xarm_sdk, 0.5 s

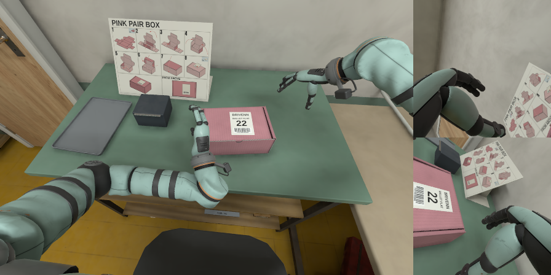R 553 -216 1035, 5 6 -100, 66 75 8, 81, tips 13 -9 103, 18 88 104, 3 89 106. L 452 81 1015, 84 47 -26, -33 8 -94, 60, tips 13 -3 105, 18 -76 105, 3 -76 105. Base. Head 6 50. Camera 110 6 1408, 58 6 -81, 10 -100 -1
right.set_servo_cartesian([553.3, -216.4, 1034.9, 175.4, -0.1, 138.4])
right.set_gripper_position(850)
right.move_thumb(12.6, -9.4, 103.3)
right.move_index(17.8, 88.4, 104.4)
right.move_middle(3.0, 89.0, 105.6)
left.set_servo_cartesian([451.9, 81.3, 1014.6, -105.3, 12.8, -64.3])
left.set_gripper_position(635)
left.move_thumb(12.6, -2.9, 104.6)
left.move_index(17.9, -75.6, 105.1)
left.move_middle(3.0, -75.8, 104.9)
base.move(0.0, 0.0, 0.0)
head.move(5.7, 49.6)

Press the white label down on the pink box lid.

right.set_servo_cartesian([554.3, -235.5, 1041.1, 175.8, 0.2, 140.1])
right.move_thumb(12.6, -9.5, 103.3)
right.move_index(18.5, 88.4, 104.5)
right.move_middle(3.0, 89.8, 105.7)
left.set_servo_cartesian([452.0, 81.5, 1014.5, -105.3, 12.8, -64.3])
left.set_gripper_position(637)
left.move_index(17.8, -75.8, 105.0)
left.move_middle(3.1, -76.0, 104.9)
base.move(0.1, 0.1, 0.0)
